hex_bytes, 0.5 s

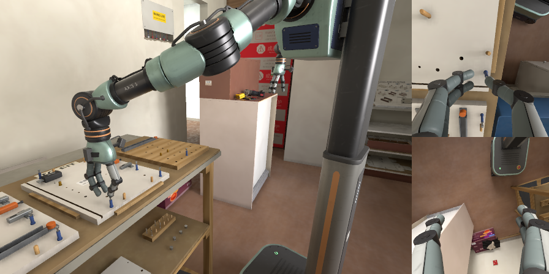R 427 114 1350, 0 100 0, -68 0 -73, 126, tips 0 -75 146, 12 74 147, -12 74 147. L -272 315 541, 1 100 -1, 88 -1 -47, 19, tips 0 17 144, 12 -19 147, -12 -19 146. Base. Camera 393, 0 29 96, 100 0 0

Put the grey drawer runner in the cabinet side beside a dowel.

7FC8157FB800800800000800800800800800800800800800B586AC7268167F781CAB08007D87F08007E08008007E0806800800800
